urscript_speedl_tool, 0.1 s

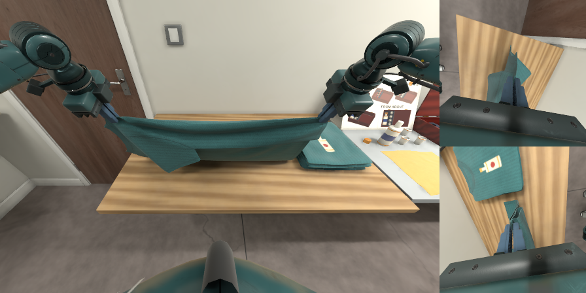R 310 235 415, 0 92 40, 0 40 -92, 5. L -317 235 414, 0 91 40, 0 -40 91, 3. Base. Head 0 40. Camera 525, 0 64 77, 100 0 0

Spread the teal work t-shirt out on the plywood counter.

speedl(in_tool([-0.001, -0.008, -0.113, 0.32, 0.00, 0.00]), a=5) # right
rq_move(240) # right
speedl(in_tool([-0.002, 0.008, -0.114, -0.30, -0.01, 0.00]), a=5) # left
rq_move(254) # left
set_base([0.000, 0.000, 0.00])
set_head([0.00, 0.00])
